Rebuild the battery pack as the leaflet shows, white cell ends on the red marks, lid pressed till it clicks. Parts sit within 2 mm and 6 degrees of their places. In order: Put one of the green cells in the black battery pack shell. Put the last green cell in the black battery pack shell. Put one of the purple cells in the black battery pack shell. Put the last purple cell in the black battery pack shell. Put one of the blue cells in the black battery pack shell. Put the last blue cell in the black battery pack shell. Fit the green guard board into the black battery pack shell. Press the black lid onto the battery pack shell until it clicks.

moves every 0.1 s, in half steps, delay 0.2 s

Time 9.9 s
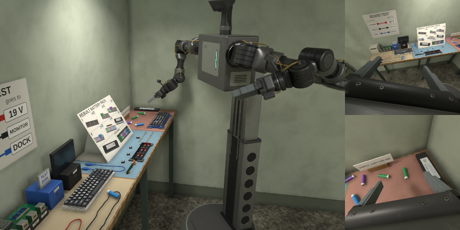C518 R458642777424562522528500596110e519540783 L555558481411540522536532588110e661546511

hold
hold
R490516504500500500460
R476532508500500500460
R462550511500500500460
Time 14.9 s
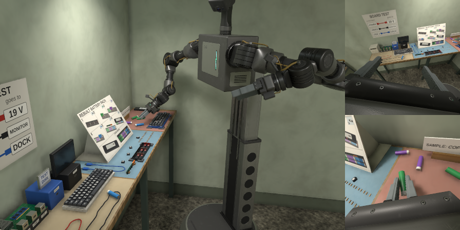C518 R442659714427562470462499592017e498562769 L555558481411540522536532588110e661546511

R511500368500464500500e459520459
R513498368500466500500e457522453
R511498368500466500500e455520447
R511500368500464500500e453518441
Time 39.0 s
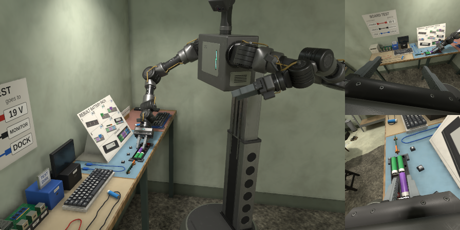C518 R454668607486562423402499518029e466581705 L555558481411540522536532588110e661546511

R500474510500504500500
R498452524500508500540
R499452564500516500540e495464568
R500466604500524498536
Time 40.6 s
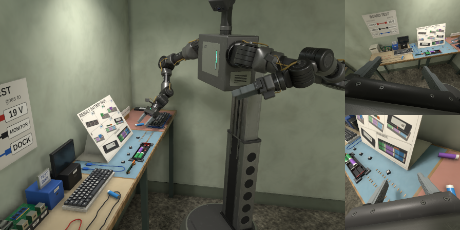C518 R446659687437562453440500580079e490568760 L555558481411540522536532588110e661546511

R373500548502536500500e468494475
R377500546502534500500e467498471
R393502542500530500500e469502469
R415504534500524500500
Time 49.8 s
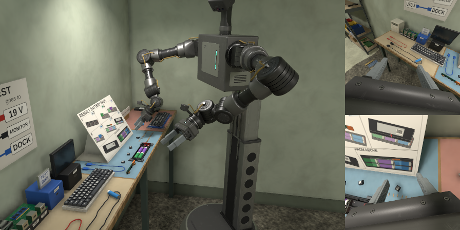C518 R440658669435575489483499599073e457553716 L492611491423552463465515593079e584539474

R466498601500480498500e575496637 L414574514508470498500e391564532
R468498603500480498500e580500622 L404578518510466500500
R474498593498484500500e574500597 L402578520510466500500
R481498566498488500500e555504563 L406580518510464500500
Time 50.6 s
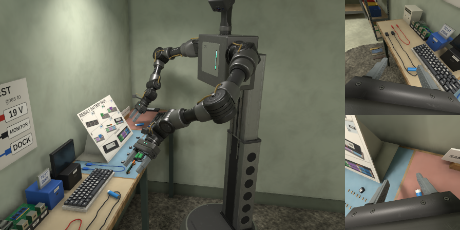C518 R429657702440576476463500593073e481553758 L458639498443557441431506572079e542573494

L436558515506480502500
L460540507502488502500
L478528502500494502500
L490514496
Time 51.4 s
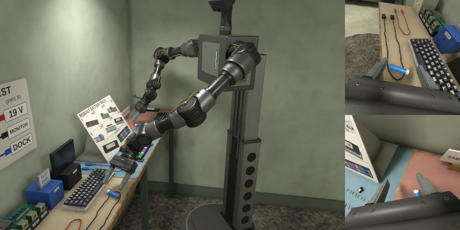C518 R429657703440576476462500593073e482553758 L436662502460562432414500551079e521586524

hold
hold
L500516496500508500500
L500532494500514500500
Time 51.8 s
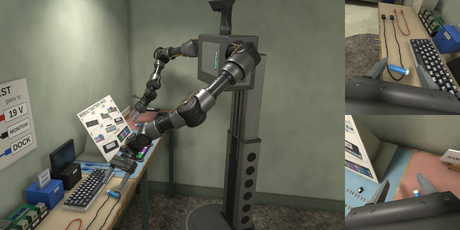C518 R429657703440576476462500593073e482553758 L436662502460561432414500551079e521586523

L502534492500516500500
L500524496500514500500
L502514498
hold
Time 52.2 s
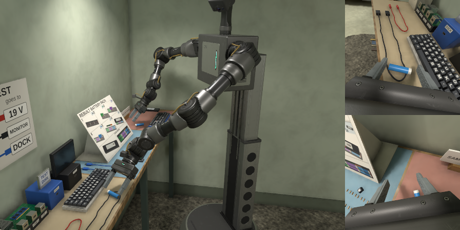C518 R429657703440576476462500593073e482553759 L436668500454561436419500559079e522587523

L500500500
L500498500500500500476
hold
L500500500
hold
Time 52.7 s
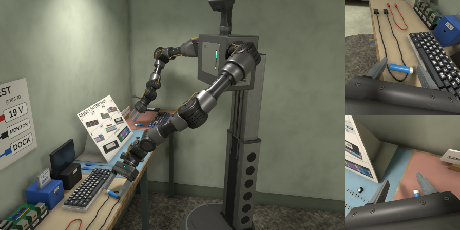C518 R429657703440576476462500593073e482553759 L436669500453561437420500560079e522587523

L500500500
hold
hold
hold
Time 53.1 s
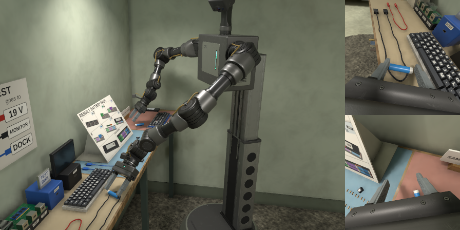C518 R429657703440576476462500593073e482553759 L436669500453561437420500560065e522587523

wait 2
L502474508500502500500
L504452522500506500500
L509450558500516502500
L516464598500524502500
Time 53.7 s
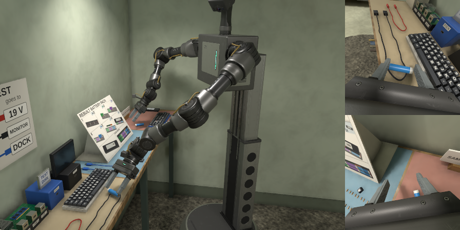C518 R429657703440576476462500593073e482553758 L436665502452561437421500561064e523587521

L520480622500530500500
L521492630498532500500
L521500634498534502500
L521502634500534502500
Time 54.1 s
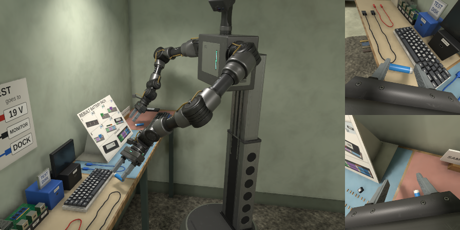C518 R429657703440576476462500593073e482553758 L440659522441561447433500575064e525583514

L521500632500534500500
L523500636500534500500
L523500632500534502500
L523500634500534502500
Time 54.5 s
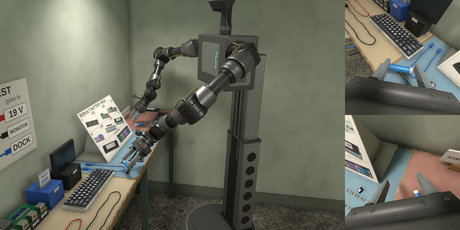C518 R429657703440576476462500593073e482553758 L444659551429560463454500589064e521581518

L521500632498534502500
L521500632498534502500
L523500634500534500500
L521498632500532500500
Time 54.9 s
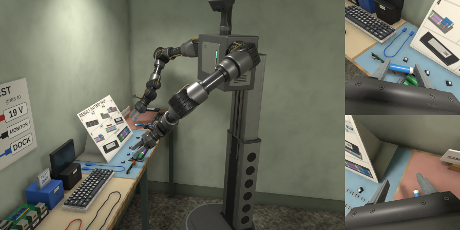C518 R429657703440576476462500593073e482553758 L449659580421558482478500598064e512579530

L521498630500532502500
L520500626500532502500
L520504610502528500500
L516506590502524500500
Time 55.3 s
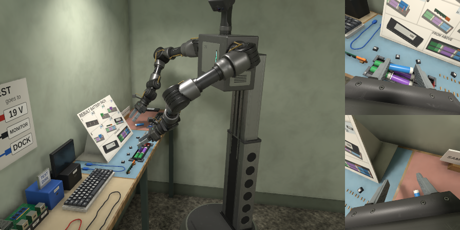C518 R429657703440576476462500593073e482553758 L453659608418558501502501600064e505577546

L511510562500518500500
L507512534500510500500
L504510512
L502504504
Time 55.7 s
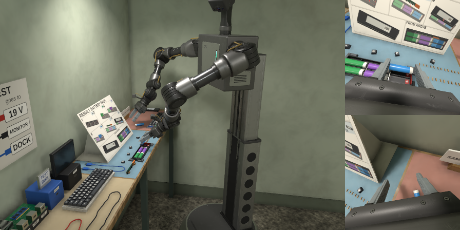C518 R429657703440576476462500593073e482553758 L456661625419558514518500598064e502577559

hold
hold
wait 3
L500512498e508514500
L500522498e514526500
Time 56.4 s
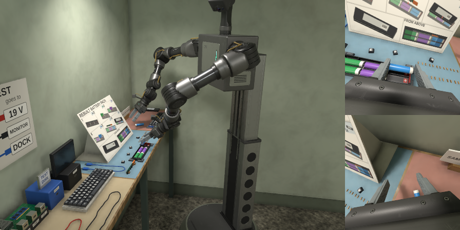C518 R429657703440576476462500593073e482553759 L456662626420558515518500598064e502578560

L500524498e514524500
L500520498e512520502
Le508512500
hold
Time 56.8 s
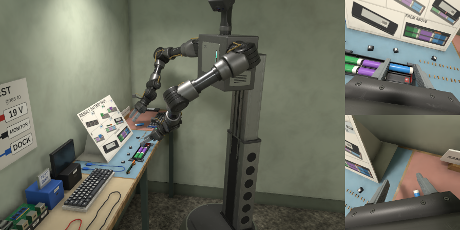C518 R429657703440576476462500593073e482553759 L456665626420558515518500598064e505582560

L500500500
hold
R500500500500502500506 L500500500500500500510
R504500504500516502500e508514504 L500498500500500500509
R508500510498532504500 L502494498
R514502518498552506500e516540502 L504476490
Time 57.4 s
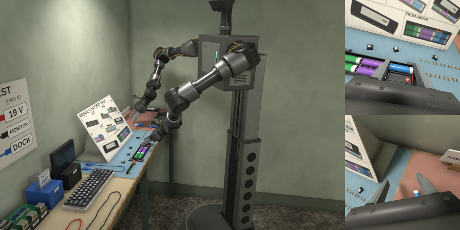C518 R429657703440576476463500593073e482553758 L456667626420558515518500598064e506584560

R516502522498566508500 L506460476500498500500
R518504524500570510500 L513464448500494496500
R516502518502568510500 L520474420500490494500
R514502514504560508500 L522484416500490494500
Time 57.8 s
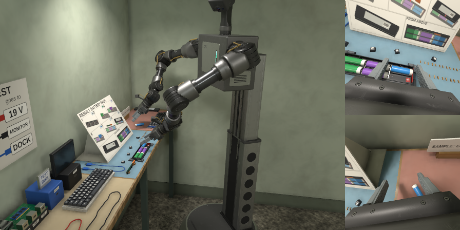C518 R431658707433574498497500600079e484560758 L457662624420558514518500598073e504581556

R510500510504546506500 L519494432500492494500
R508502512502536506500 L515498446498492496500
R508502516502534504500 L513498452498492496500
R508502512502534504500 L513498452500494496500
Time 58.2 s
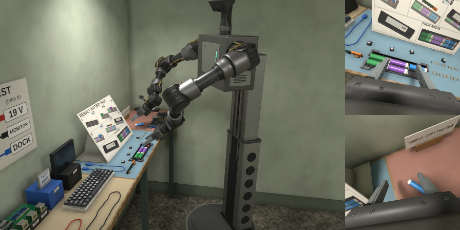C518 R434658710434569528539500592079e486572753 L461659608422561509511499599073e505576542

R510502516504542506500 L519500432500492494500
R510500518506558508500 L526500403500488492500
R516504520508564506500e543582439 L530498381500486490500e544488405
R516508516508556504500e517552444 L532498377500486490500e574506389
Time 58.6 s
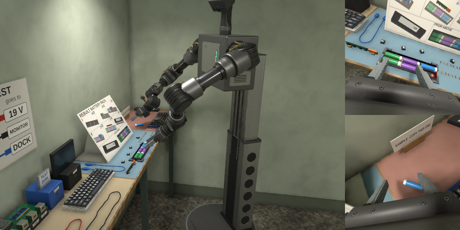C518 R436658713440567543558500581079e498592749 L464658598423563505507500600073e507574533

R512510512506542504500 L534498375500484490500e598516384
R506512506504528504500 L534498377500484492500e590500400
R502512504502516502500 L534498377500484492500e582484412
L530498381502486490500e588482420
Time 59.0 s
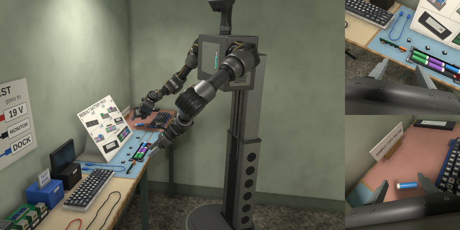C518 R439660717461563567586499550079e504605737 L470658574428569497496500600073e522574511

L528496391502486490500
L526498405502488492500
L519498430500492496500
L511498452500494496500
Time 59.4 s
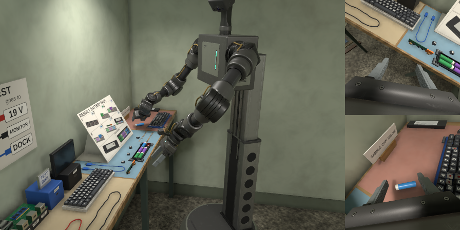C518 R439662718468562572591500541079e503606735 L478657545434575489484500599073e540570494

L505500474
L502500490
hold
hold
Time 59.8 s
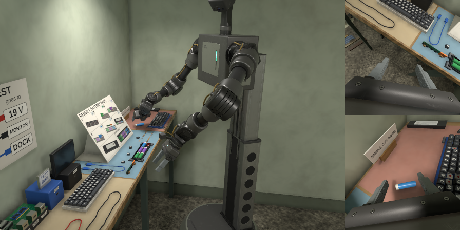C518 R439662717468562572591500541079e503606735 L481657534437577487479500598073e546566488

R502518500
R504536500
R504538500 L500500500
R502528500
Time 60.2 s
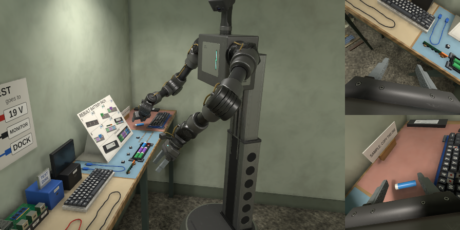C518 R440664718468562572591500541079e503606735 L481657533437577487479500598073e547566488

R500514500
R500504500
hold
R502500500500500500476
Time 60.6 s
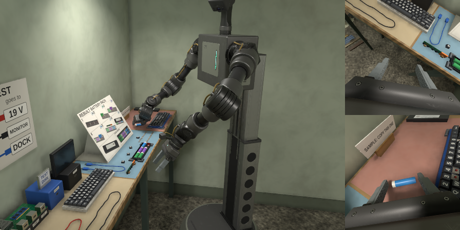C518 R440669718468562572591500541079e501606733 L481657533437577487479500598073e547566488

hold
hold
hold
hold
hold
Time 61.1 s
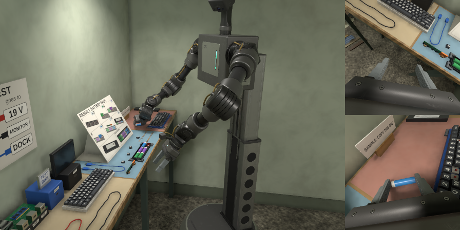C518 R440670718468562572591500541064e502606733 L481657533437577487479500598073e547566488

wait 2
R502474494498492500500
R504452486496482498500
R507448468492460496500
R513460452490438492500
R515476440490424490500
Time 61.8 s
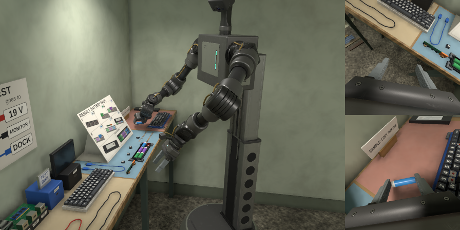C518 R440664716463563568588500547064e504605736 L481657533437577487479500598073e547566488

R515490436490422488500
R513500450492438486500
R509504464494456488500
R507504470496464490500
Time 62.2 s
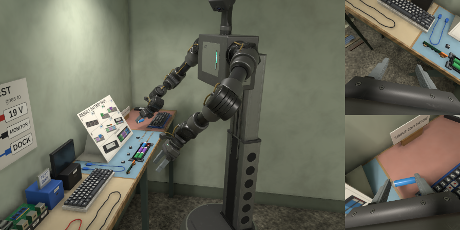C518 R443658704439570538554500584064e500594749 L481657533437577487479500598073e547566488

R508502476498466490500e440422507
R511502470498456488500e460426515
R515500456498440486500e476436518
R515498446498428484500
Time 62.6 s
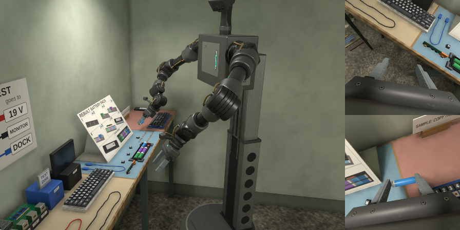C518 R445659697437575518527499596064e486577751 L481657533437577487479500598073e547566488

R515498440500420482500
R515498436504418482500
R517498434506418484500
R517500436510420486500
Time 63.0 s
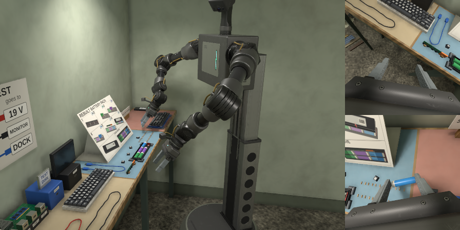C518 R448659688443582492485499599064e483566754 L481657534437577487479500598073e547566488

R517500436512420486500e455476459
R517498436514420488500e445474441
R515498438516420490500
R517498436518420492500
